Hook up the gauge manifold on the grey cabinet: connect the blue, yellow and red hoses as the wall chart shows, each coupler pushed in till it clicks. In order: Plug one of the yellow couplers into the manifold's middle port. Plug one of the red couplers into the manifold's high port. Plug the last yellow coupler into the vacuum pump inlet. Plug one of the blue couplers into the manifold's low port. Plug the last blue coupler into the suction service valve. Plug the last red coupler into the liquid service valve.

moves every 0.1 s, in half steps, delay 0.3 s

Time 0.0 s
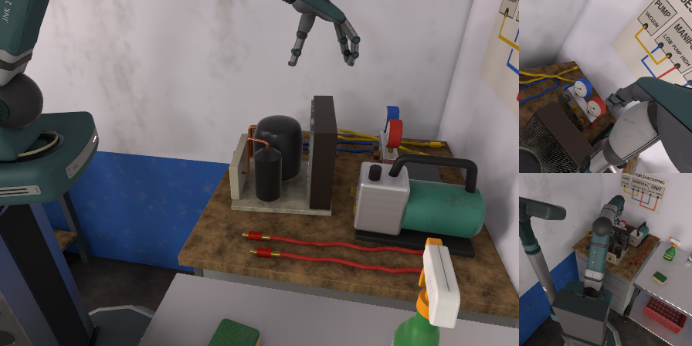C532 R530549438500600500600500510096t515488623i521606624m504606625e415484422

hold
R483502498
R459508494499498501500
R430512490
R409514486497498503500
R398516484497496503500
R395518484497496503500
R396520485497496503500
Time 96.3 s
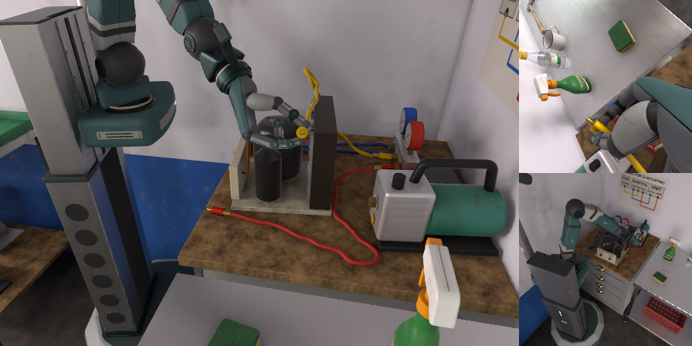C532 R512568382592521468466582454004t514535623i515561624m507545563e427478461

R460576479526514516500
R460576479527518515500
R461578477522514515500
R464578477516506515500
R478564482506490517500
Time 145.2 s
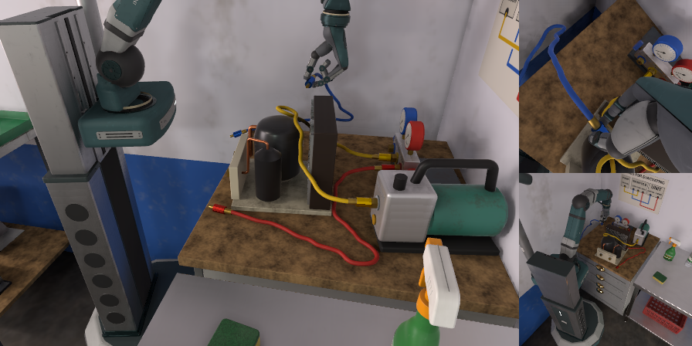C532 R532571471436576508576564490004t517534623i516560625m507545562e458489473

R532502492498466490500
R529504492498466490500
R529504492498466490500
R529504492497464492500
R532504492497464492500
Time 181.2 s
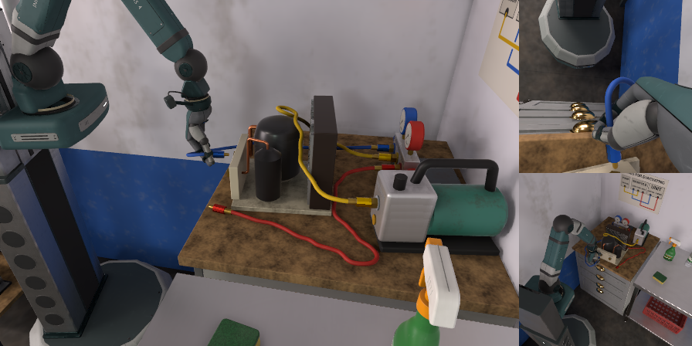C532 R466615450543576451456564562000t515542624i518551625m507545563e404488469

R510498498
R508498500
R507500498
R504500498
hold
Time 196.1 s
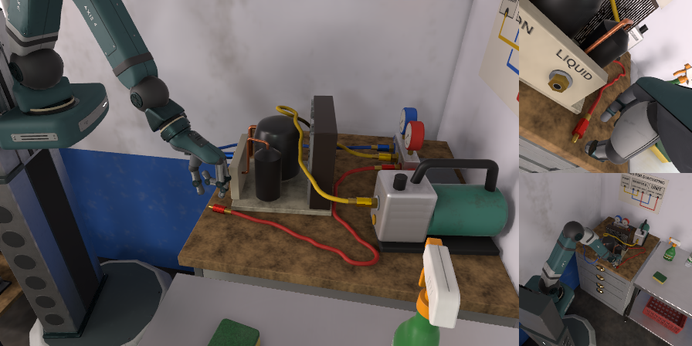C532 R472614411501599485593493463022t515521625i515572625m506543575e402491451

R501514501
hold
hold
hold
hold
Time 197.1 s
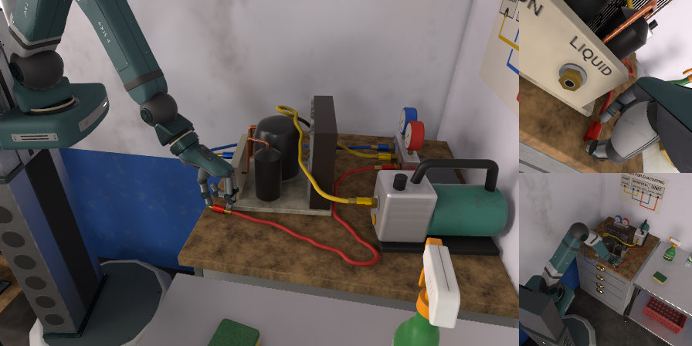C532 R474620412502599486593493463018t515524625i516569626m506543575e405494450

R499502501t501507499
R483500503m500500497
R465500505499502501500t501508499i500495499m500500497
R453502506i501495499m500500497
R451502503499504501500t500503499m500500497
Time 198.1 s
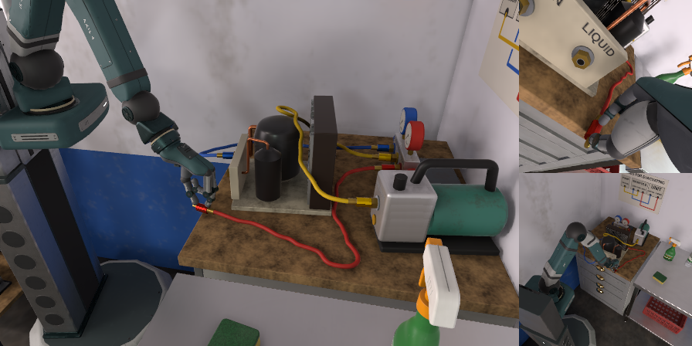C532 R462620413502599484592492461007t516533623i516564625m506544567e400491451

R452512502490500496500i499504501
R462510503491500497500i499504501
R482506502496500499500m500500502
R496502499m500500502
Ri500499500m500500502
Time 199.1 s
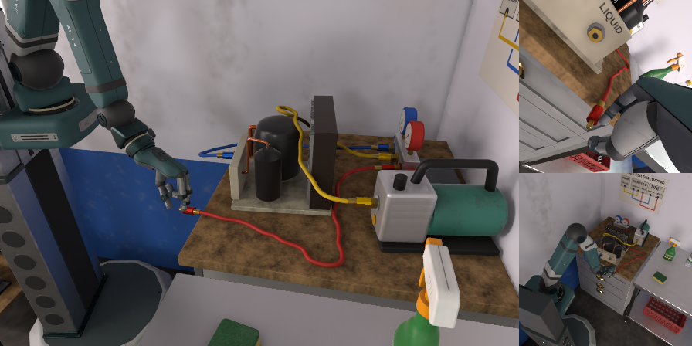C532 R449623414504597477591487462012t515528624i515566625m506543572e399490449

R501496501499494507500
R503492503496488513500
R503490503495484517500
R504488504495480520500
R504488504495476523500
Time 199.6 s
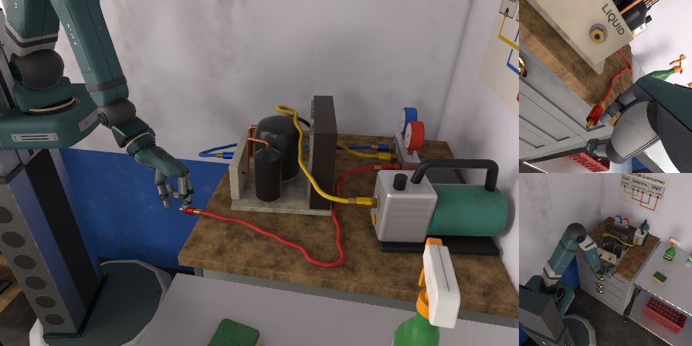C532 R449622414501597475594491466019t515523624i515570625m506543574e398489450

R504486504494474524500
R504486504494474524500
R506486505497474524500
R506490505497472524500
R507494504497472524500
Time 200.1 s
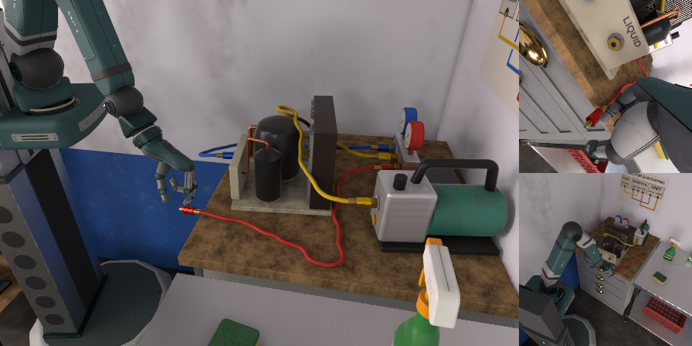C532 R450619415488594469599509487020t515523624i515571625m506543574e395487453

R509498505496472521500
R510502507496470521500
R510506507496470521500
R510506507499470521500
R510506507499470521500
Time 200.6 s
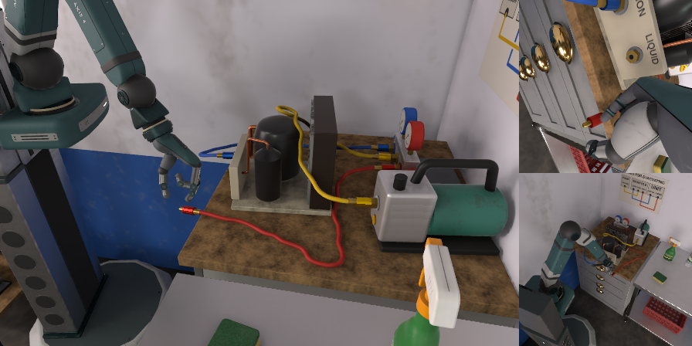C532 R451617416478589461595529512020t515523624i515571625m506543574e395487455

R511504505501470520500
R511506505499470518500
R509506505499468518500
R509506505501468520500
R509506505502470518500
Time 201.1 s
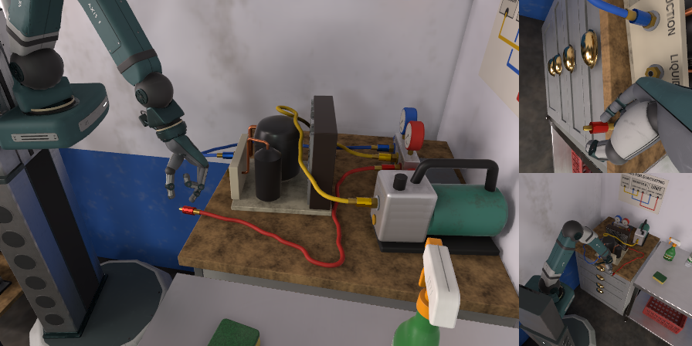C532 R454619417474584453581545536020t515523624i515571625m506543574e400489454

R509504505502470518500
R509504505503468517500
R510504504503470517500
R507510498503474514500
R504520487503482511500
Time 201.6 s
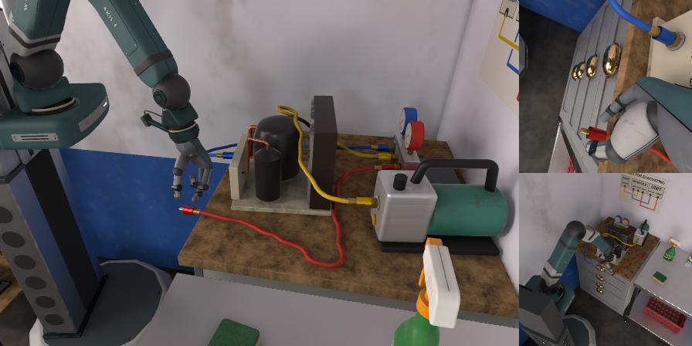C532 R456620418475581447559556557020t515523624i515571625m506543574e405493453

R502526477503490508500
R501526476503494506500
R501520482502496504500
R500510492
hold
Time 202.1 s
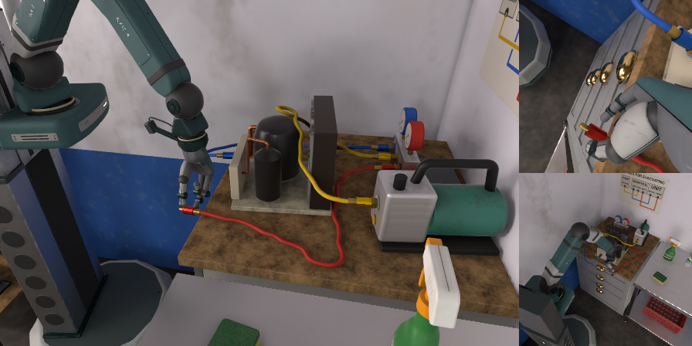C532 R457625415475580445544560567020t515523624i515571625m506543574e410498449

hold
Rt500507501i500492500
Rt500511500i500488500
Rt500506500i500494500
Rt500506498i500494498m500500499
Rt501510497i502490496m500500497
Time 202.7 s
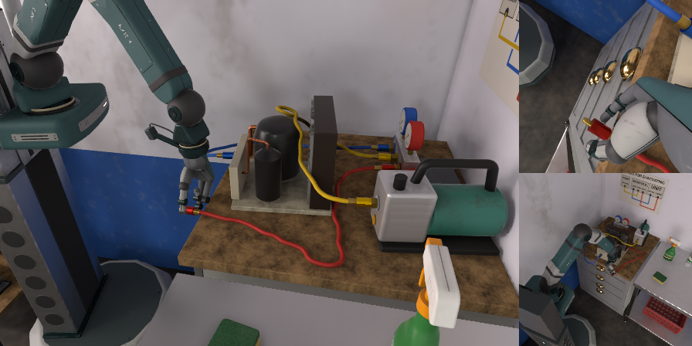C532 R457626414475580445543560567015t515526625i515567626m506543574e411499448

Rt501515496i502485495
Rt501514496m500500497
Rm500500497
Rm500500497
Rm500500497
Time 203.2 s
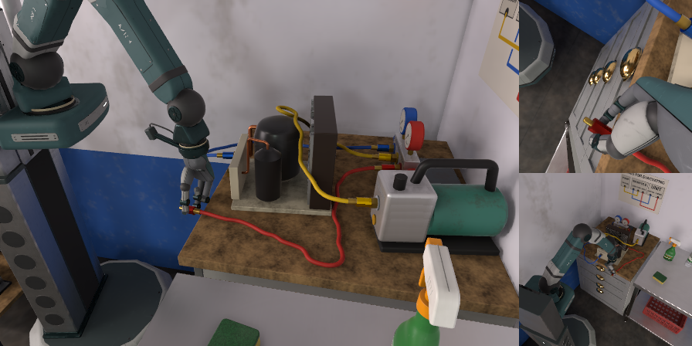C532 R457626414475580445543560567005t515532624i516560625m507543571e411499448

Rm500500497
R501498501
R497500503499500499500m500500497
R483504506498502496500
R469508510497504494500
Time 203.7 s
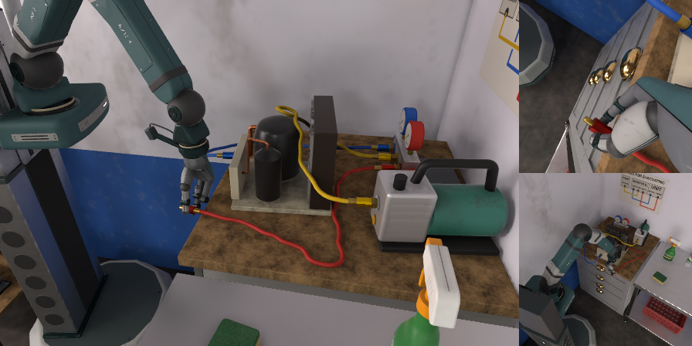C532 R457626414475580445543560567004t515533624i516560625m507544567e411499448

R462510511497506492500t502513496m500501498
R464514513497506492500
R469516510496506493500
R476514508497504494500
R486508503
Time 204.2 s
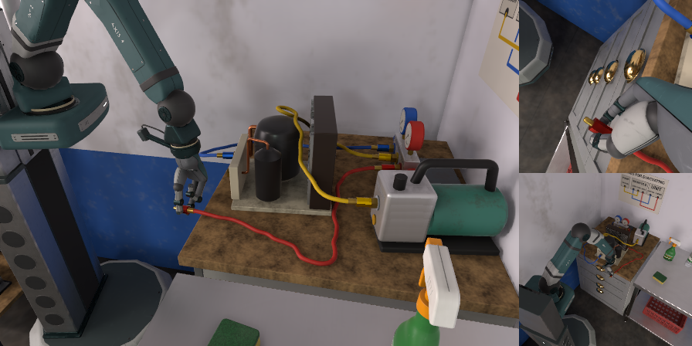C532 R451628416477580444548559565004t515533624i516560625m507544564e408496449

Rt501509497i501491497
Rt500502500i500498500
Rt500498500i500502500
Rt500496500i500503500
Rt500493500i500507500m500500501
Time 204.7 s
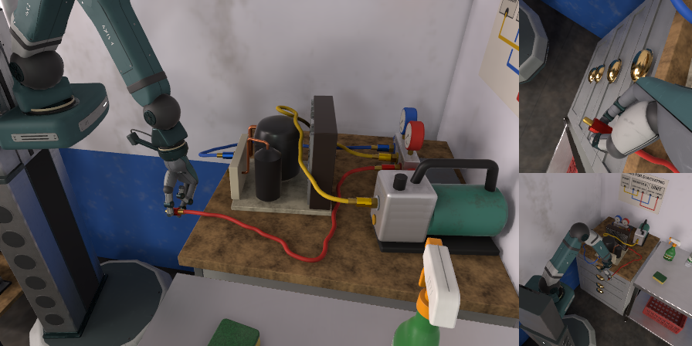C532 R447630417478579443551559562005t515533624i516560625m507545563e407495449

Rt500493500i499508500m500500504
Rm500499504
Ri500503500m500498508
Rt500499501m499499507
Rt500499501
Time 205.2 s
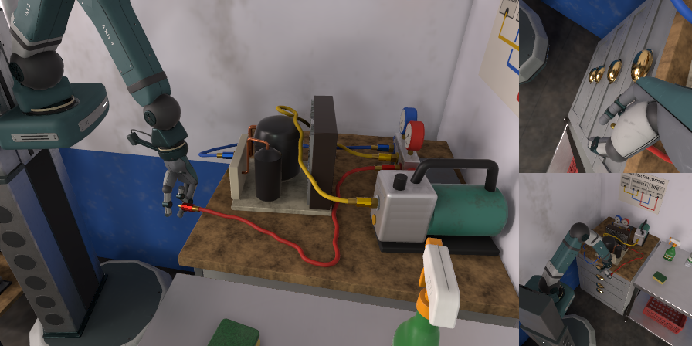C532 R447630417478579443551559562016t515525624i515568625m507544565e407496449

hold
Rm500501502
hold
R503498503500498503500t501498500i500502501
R516496512505490510500
R529494513508482518500t500498500
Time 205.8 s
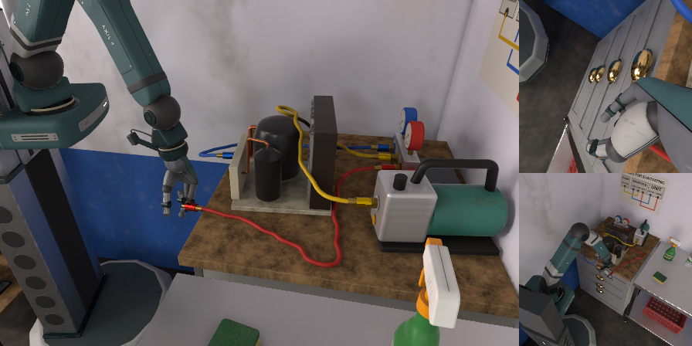C532 R447630417478579443551559562019t515523625i515570625m506543574e407496449

R533494503511478524500
R534492490512476525500
R532492483515476525500
R535490480514476524500
R536490479515480522500
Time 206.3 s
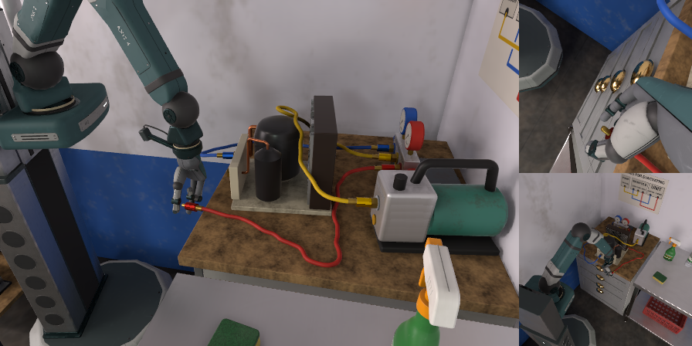C532 R453628418475580446532560573022t515521625i516572626m506544574e412500449

R536490479515482519500
R531492482512486517500
R528494485507490510500
hold
hold
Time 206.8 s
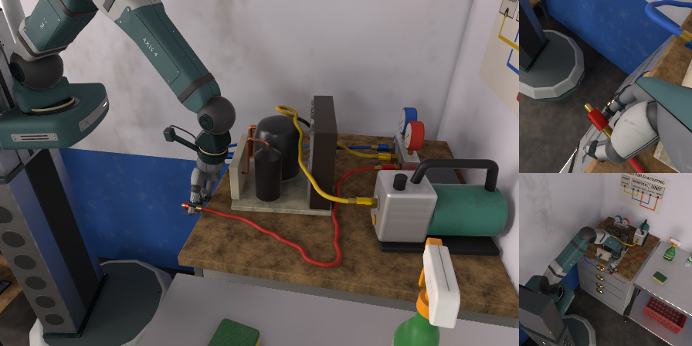C532 R462625413469581450506554584022t515521625i516572626m506544574e420511445

R500496500t500504500i500496500
R499494499500502500500t500505499i500494499
R497490497500504500500t501512498i501487497m500500498
R496488499499506499500t500505500i500493500m500499500
R494488500496510496500m500500501
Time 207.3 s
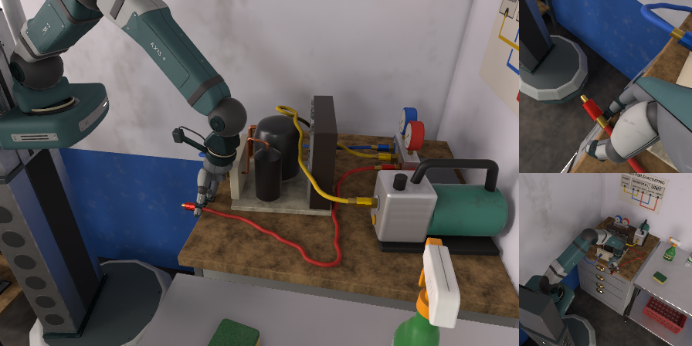C532 R463625412468581451503552585018t515524624i516569626m506544574e421513444

R492488500493516496500t499501501i499498501m500500501
R486488500490524493500t499503500i499502499
R483488501488528492500t500502500i500495499
R480490503490528490500t501509498i502488497m500500498
R482492505490528490500t501512496i502485496m500500497
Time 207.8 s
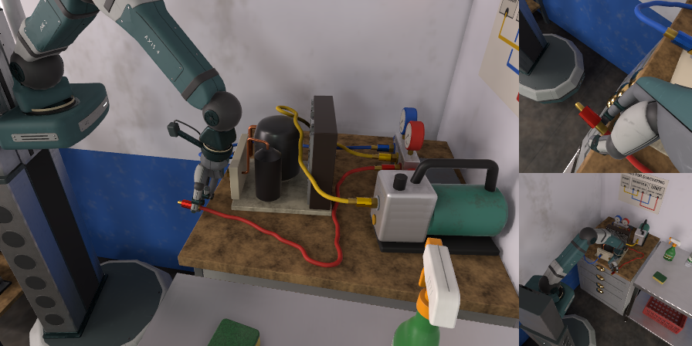C532 R461622412465580452515556581007t515531624i515562626m506543574e418508445

R485494505491524492500t501514495i502485495m500500497
R485494505494516495500t501507498i501493498m500500497
R487496505497508497500t499497503i499504503m500500503
R490496505t499498502i499503502
R494498503t500501502i500500502
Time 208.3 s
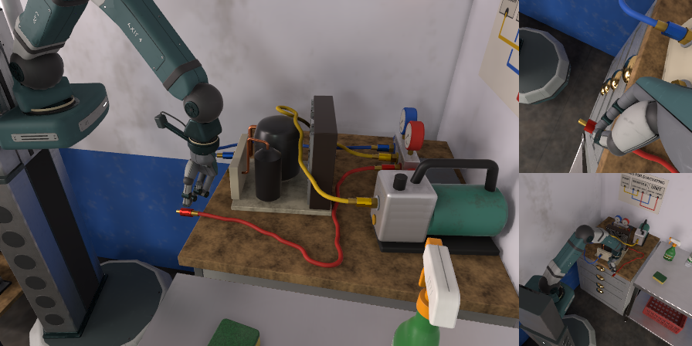C532 R456620413460579453537560571000t516540622i517550623m506544571e413502447

R496498502t500505500i500497500
Rt500505500
Rt501509497i502490497m500500499
Rt501509497i501494498m500500497
Rt501510497i501494498
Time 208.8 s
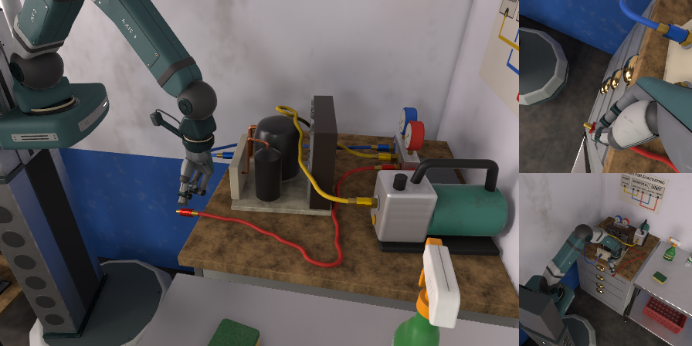C532 R455619414460579454538560570000t515539625i517551625m506543574e412500447

Rt501511497i501493497m500500497
Rt501508498i501495498
Rt501503499i500501500m500500499
Rm500500502
Rt500504499m500500503
hold
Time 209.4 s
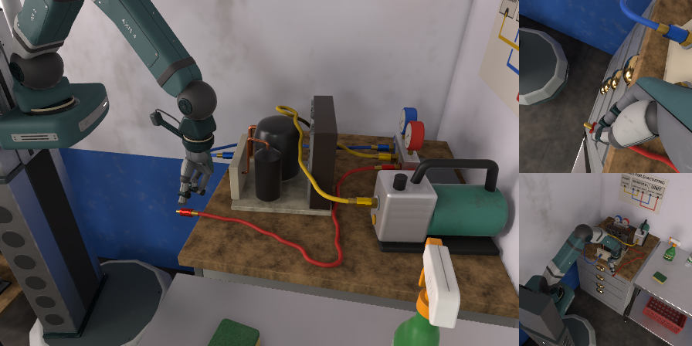C532 R455619414460579454538560570000t515539625i517550625m506544570e412500447

hold
Rm500500501
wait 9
R501500501500492497500t501503499i500502500
R504502501500482494500t501496500i499509502
R504502501498476493500t500488500i498517502
R504502501497474492500t500485499i498520500
